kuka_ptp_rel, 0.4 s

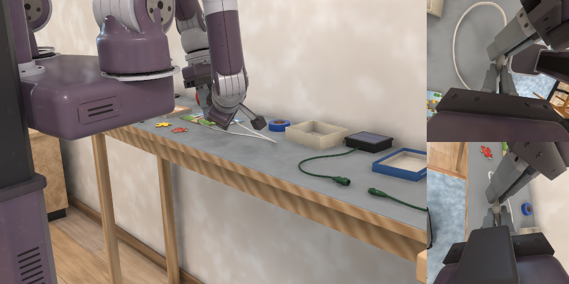R joints -8 11 88 74 -44 -49 -49, 429 -19 75, 54 61 -58, 74 -2 67, 17. L joints -16 54 -7 113 45 24 62, 425 20 87, -5 -28 -96, -100 2 5, 13. Torso joints 742. Base. Camera -501 -924 413, 67 68 -29, 70 -71 -6

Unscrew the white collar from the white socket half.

R: PTP_REL {A1 -2.05, A2 16.69, A3 -2.69, A4 0.08, A5 14.77, A6 -29.75, A7 -28.24}
R: GRIP(0.1)
L: PTP_REL {A1 1.54, A2 6.39, A3 -3.27, A4 -11.32, A5 -15.40, A6 18.80, A7 17.98}
L: GRIP(0.0)
SET_torso({t1 -4.9})
